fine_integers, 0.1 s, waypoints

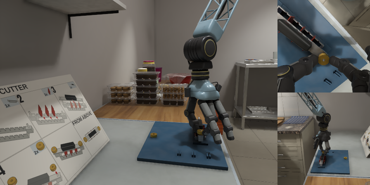R 682 -92 70, -2 6 -100, -30 95 6, 21, tips 0 -24 175, 30 98 175, 0 21 177, -30 102 173. Camera 1005 537 334, -16 -97 -19, -99 17 -2
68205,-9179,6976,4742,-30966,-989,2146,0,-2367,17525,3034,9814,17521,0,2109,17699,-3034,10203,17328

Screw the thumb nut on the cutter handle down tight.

68184,-9149,7019,6151,-30687,-982,764,0,-2117,17475,3034,9949,17507,0,1809,17649,-3034,10153,17380
